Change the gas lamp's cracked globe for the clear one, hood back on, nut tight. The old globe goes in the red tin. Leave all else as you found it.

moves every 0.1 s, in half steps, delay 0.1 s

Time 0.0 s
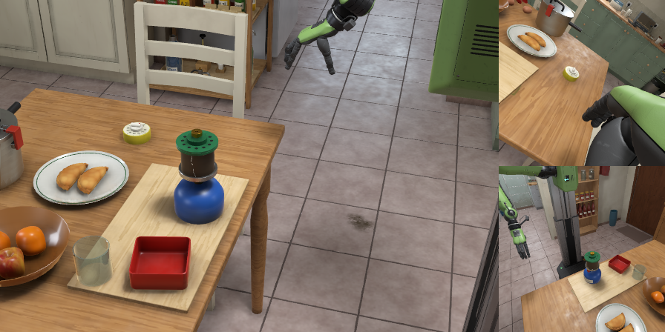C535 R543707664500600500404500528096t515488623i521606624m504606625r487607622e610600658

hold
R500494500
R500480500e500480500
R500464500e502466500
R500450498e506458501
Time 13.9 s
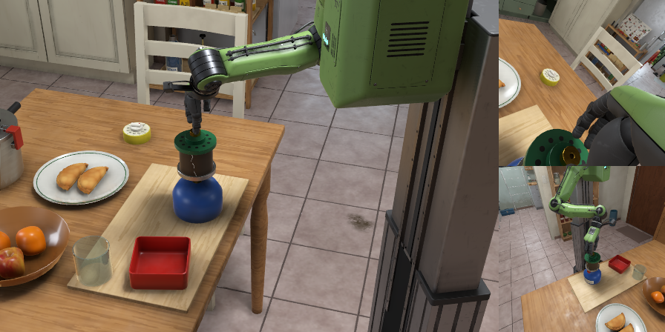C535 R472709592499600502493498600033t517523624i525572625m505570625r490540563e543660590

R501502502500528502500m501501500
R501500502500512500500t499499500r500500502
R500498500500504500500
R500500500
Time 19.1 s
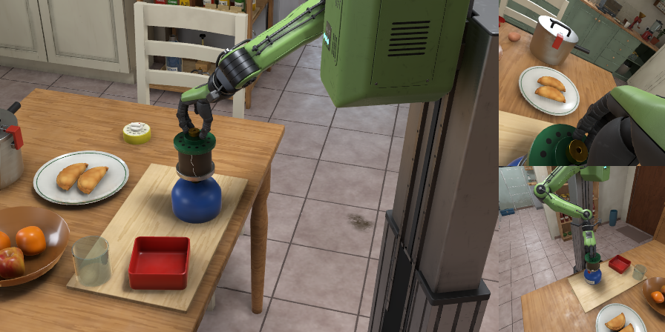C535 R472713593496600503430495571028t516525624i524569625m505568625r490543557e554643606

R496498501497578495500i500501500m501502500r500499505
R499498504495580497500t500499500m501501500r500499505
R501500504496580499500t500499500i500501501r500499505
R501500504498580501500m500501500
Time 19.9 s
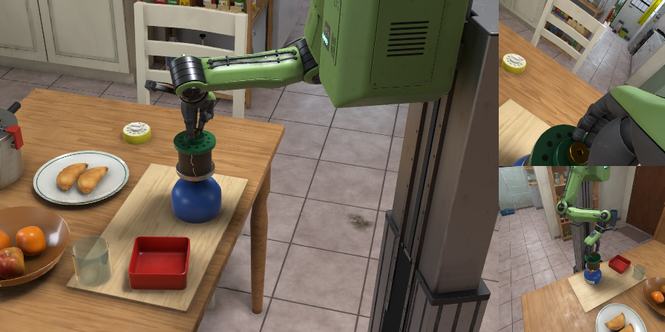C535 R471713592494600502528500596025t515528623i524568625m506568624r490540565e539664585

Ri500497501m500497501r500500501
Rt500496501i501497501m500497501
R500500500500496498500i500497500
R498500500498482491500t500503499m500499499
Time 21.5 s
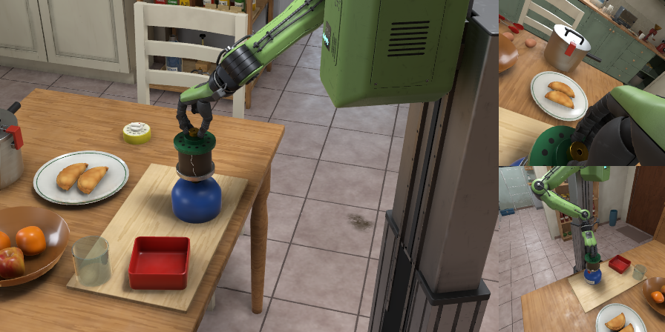C535 R471713593495600499409496540018t516530624i524564625m506563624r490541558e550626616

R498502500500426490500t499511497m500495498r500501498
R499502498504422491500t499508497i499493498m500496498
R500502498506424493500t500510497m500495498r500501499
R500502498504436499500t501511497i499493498r500501500
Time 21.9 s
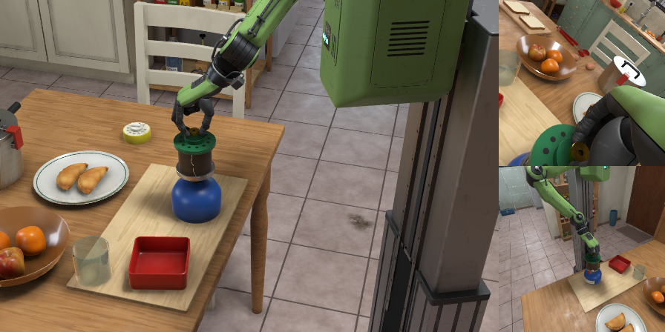C535 R471713592501600501401501485018t514530624i524563625m506563624r490542556e537610621

R502500500503452503500t501508498i499495499m500497499
R502500500501476502500t500503500i500499500m500499500
R502500500500498500500t500499500i500501500m500501500r500499500
R500502500499522498500t500498500i500502500m500502500
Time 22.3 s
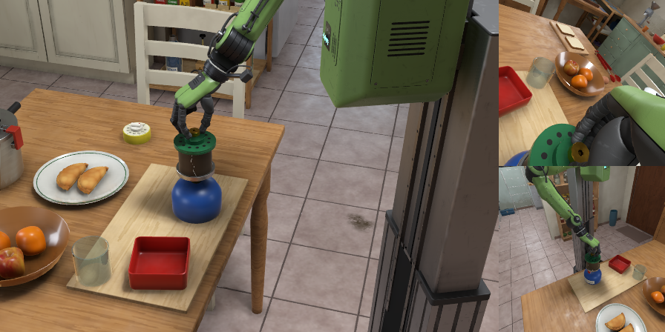C535 R471713592500600502406500465020t515529624i524563625m506564624r490543556e534608621

R500502500497542497500t500497500i500504500m500504500
R500500502496566501500t500496500i500505500m500504500
R501500502495584505500t500497500i500505500
R503498503496588509500t500499500i500504500m500501500
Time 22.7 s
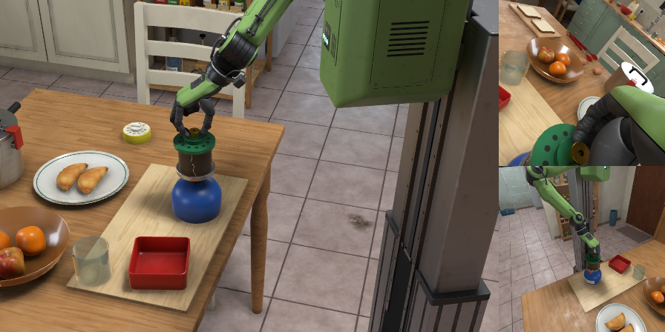C535 R471713593499600499400499508028t514525624i524568625m506568624r490542556e542615620

R504498501500586510500i500503500r500500502
R502498499504580507500t500499500m500501500r500499505
R499498496506576499500m500502501r500499505
R497500497503578495500r500499506
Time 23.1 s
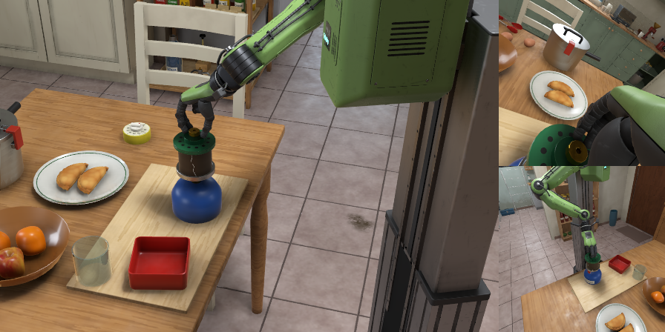C535 R472713593495600503423495563030t514524624i524571625m506569624r490541560e554638609

R496500499499582494500t501499500r500499505
R497498503495588495500
R497498503494590499500r500500502
R501500504496590501500r500500501
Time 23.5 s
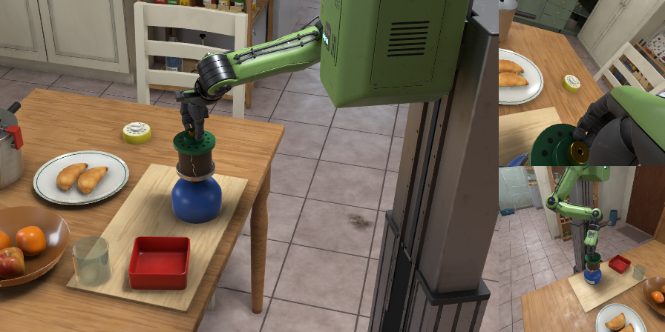C535 R471713592499600500476500597032t515523624i524571625m506570625r490540565e548658593

R503498505499586504500t500502500i500498500m500498500r500500501
R503498503502570509500t500503500i499499500
R503500503503550511500t500508499i499497500m500496499r500500498
R503500503502528507500t501512497i499494499m500494498r500500497
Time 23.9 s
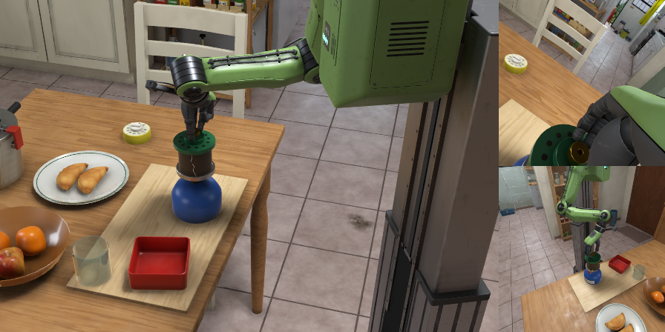C535 R471713592494600502528500596027t515527624i523569625m506568625r490540565e539664585

R501498502501508502500t500503500i500496500m500496500r500500501
Rt500496501i501497500m500497501r500500502
R501500502500494498500t500498501i501502501m500502501
R500500502498482493500t501505499i500500499m500500499r500500499
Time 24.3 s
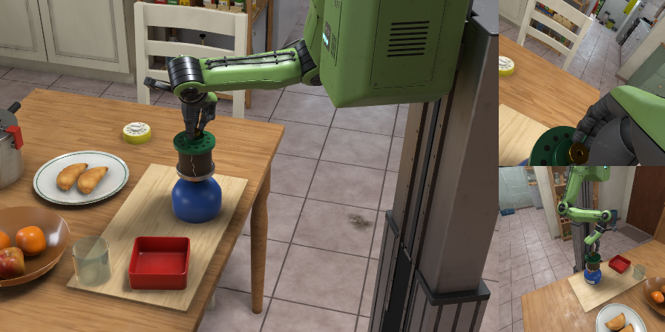C535 R471713593493600502530500595023t515526624i524565625m506564625r490540566e539664585

R498500500498464489500t501513497i499496499m500496498r500500497
R498500500498444489500t501516496i499493498m500494498
R500500500500434492500r500500497
R502500500501454496500m500495499r500500497
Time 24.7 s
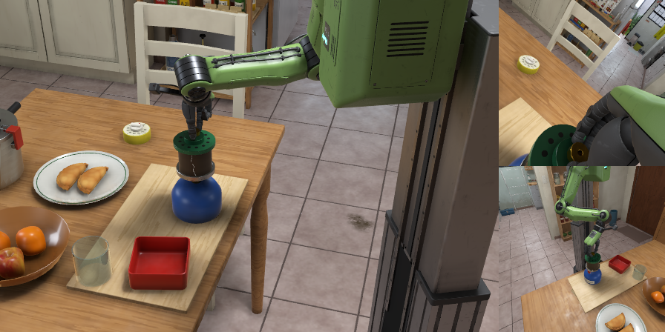C535 R471713592500600500495500600018t516530624i523564624m506563624r490540563e544661590

Rt500512497
R500500500r500500497
Rr500501497
R500500500500494500500
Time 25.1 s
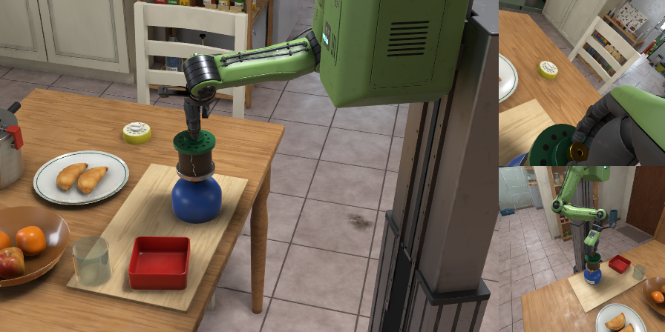C535 R471713592500600500487500599018t516529624i524563624m507563625r490540559e545660591

R498498501502468500500
R496498501504438501500r500501498
R496498501506424501500
R498500500506422501500
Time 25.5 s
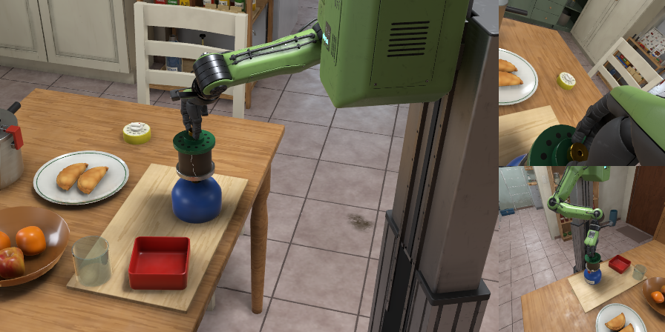C535 R471713593500600503452497588018t516529624i523563624m507563625r490542557e551652598

R500500500503424505500t499513496r500501499
R500500502498428508500
R500500502493432504500
R498500501492434500500
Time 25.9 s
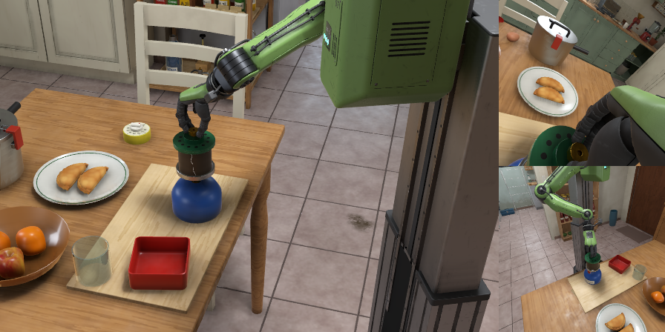C535 R471713593494600501414494551018t516529624i523563624m507563625r490543556e552632613

R496500501496430493500
R494500501500424490500
R494500499504422491500
R496500499506424493500
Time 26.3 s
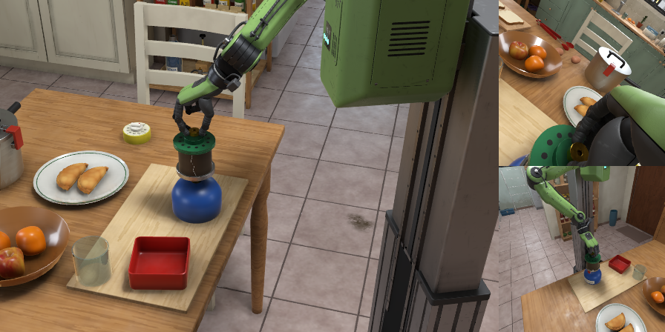C535 R471713593500600500400500500018t516529624i523563624m507562625r490543556e539612620

R496500499505436497500
R498500501504452501500t499510498i500498500m500497499
R498498501501474502500t500503499i500499500m500499500
R498498501t500499500i500501500m500501500
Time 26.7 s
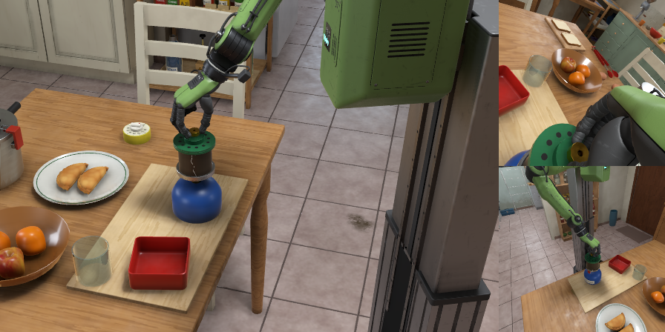C535 R471713593500600503406501465019t516529624i524563625m507562625r490543556e533607621

Rt500498500i500502500m500502500
Rt499497500i500503500m500504500
Rt500497500i500504500m500504500
Ri500502500
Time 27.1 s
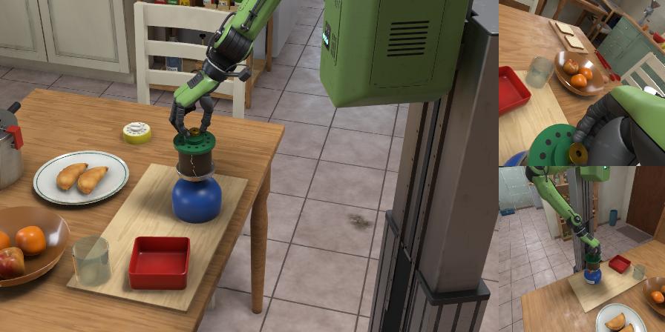C535 R471713593500600502407501464026t516525624i524566625m507566625r490543556e533607621

Rt500498500m500503500r500499502
R500500498500504500500t499499500i500501500m500503500r500499505
R500500498499522498500i500502501r500499505
R500500500497548497500i500503501m500502501r500499506
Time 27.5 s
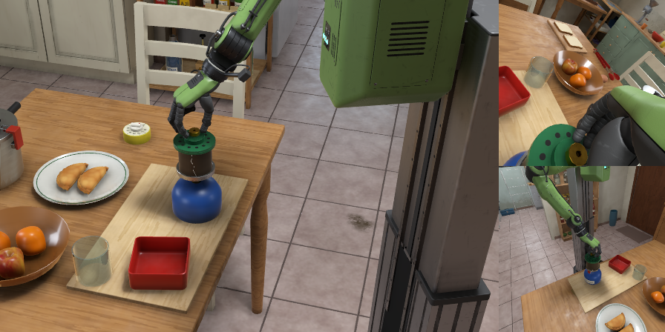C535 R471713593501600502404501471030t516524624i524568625m507569625r490542560e534608621

R502500500495576503500r500499505
R504500499494592509500r500499504
R507498498497596512500r500499503
R504498499504594509500
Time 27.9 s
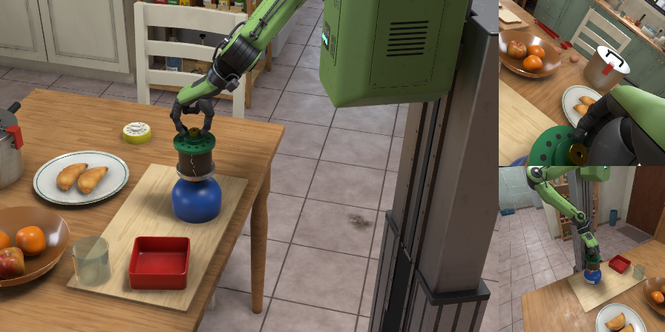C535 R471713593496600499406497533032t515523624i524570626m507571626r490540565e547622617

R499502496508592502500r500500501
R495502495504594493500
R495500497498596491500
R497498503493600494500
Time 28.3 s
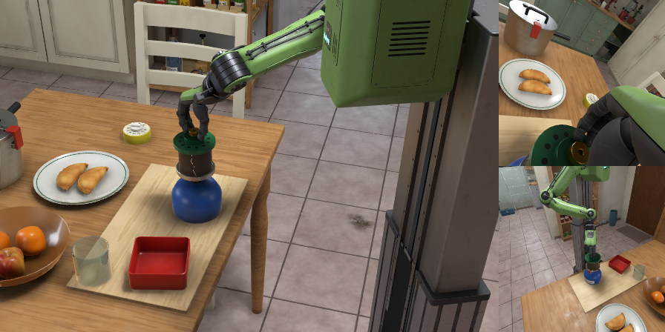C535 R471713592499600502449497586032t515523624i524570626m507571626r490540566e552652599

R499498506494604501500
R501498506497602503500i500499500m500499500
R503498505500584508500t500505499i500497499m500497499r500500499
R503498503503560513500t500503500i500496500m500496500r500500499
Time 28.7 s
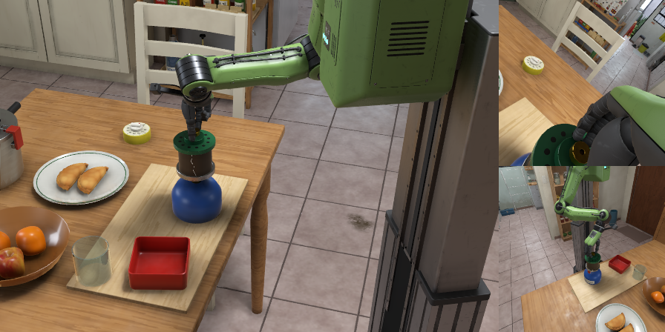C535 R471713592496600500518501598030t515524624i524569625m507570625r490540566e540663586

R505500505504532509500t500504500i500495500m500495500r499500500
Rt500503500m500495500r500500501
R501500502t500503500i500496500m500496500
R500500500500494498500t500499500i500499500m500499500
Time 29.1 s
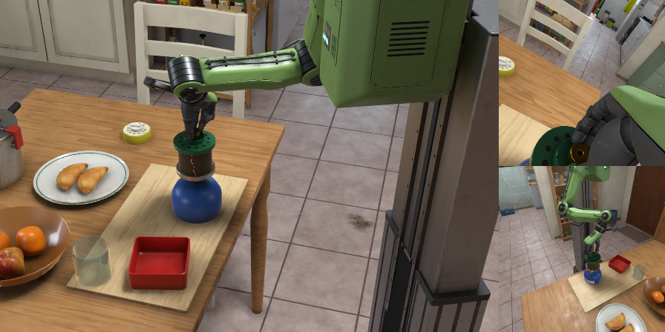C535 R471713593492600502532500595022t515527624i524564625m507564625r490540566e539664585

R498498500498474491500t500504499i500498499m500498499r500500499
R496500499497452485500t500509498i499496499m499496498r500500497
R498500501501428488500t501512497i499495498m499494497
R500498500503408495500r500500497
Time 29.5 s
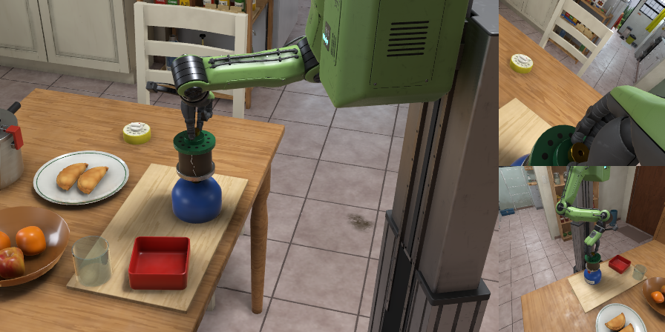C535 R471713593500600500499500600019t516529624i523563625m506563625r490540564e543661589

R500498498506398499500t501513497i499494499m500494498r500500497
R502500499508396502500
R502500499505400505500t499513497r500500497
R502500500500406508500t498513496i499494498r500500497
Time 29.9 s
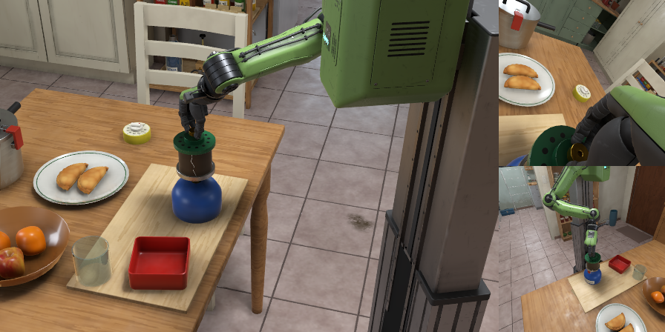C535 R471713592497600504432495573018t517529624i523562625m506562625r490540561e554644604

R501500502495406503500
R500500502493406494500r500501497
R496502501499402487500
R496502499503402486500
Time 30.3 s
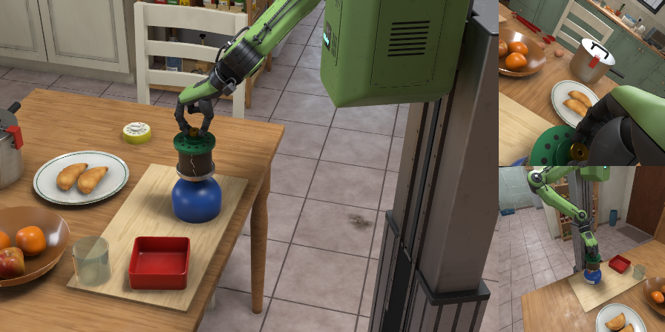C535 R471713592499600500401499511018t516529624i523562625m506563625r490541557e542615620

R498500500506416493500r500501499
R500500500502438499500t499510498i500496499m500496499
R500498502500466502500t500504499i500499500m500499500
R500500502500492500500t501500500i500501500m500501500r500499501
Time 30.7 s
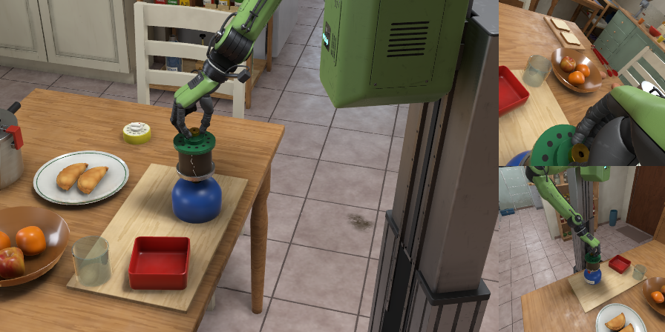C535 R471713592501600502406501465019t515528624i524562625m506563625r490542556e533607621

R500500502500522498500t501498500i500503500m500502500
R500500502499550498500t500497500i500504500m500504500
R500500500495576503500t500496500i500504500m500504500
R504498501493594511500t500496500i500505500m500505500r500499504
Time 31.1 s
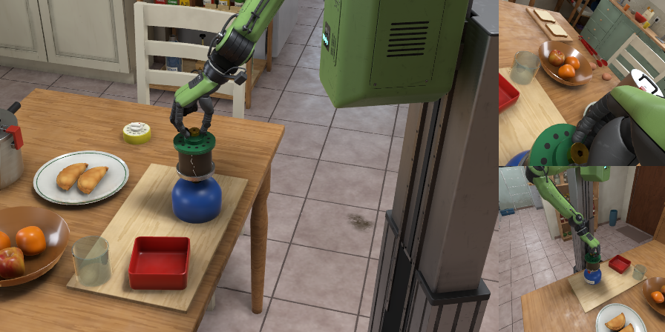C535 R471713593501600500400501497026t516525624i524566625m506566625r490541557e538611621

R506498499499598514500t500498500r500499506
R502498499504594509500r500499506
R499502496506592501500t499500500i500501500r500500505
R495502497504592493500
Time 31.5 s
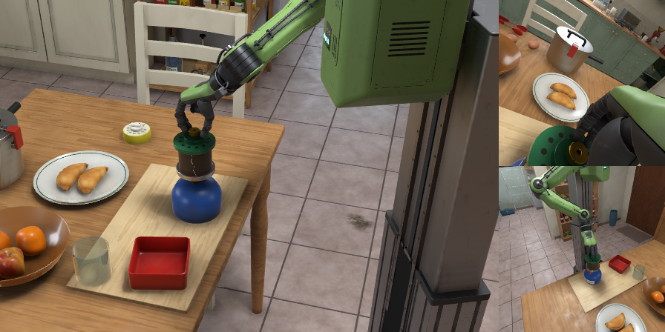C535 R472713593495600502423494563031t516523624i524570625m506570625r490540564e554638609

R492498498498596491500m501501500
R495498503493602496500
R499498506494604501500
R501498506497600503500i500501500
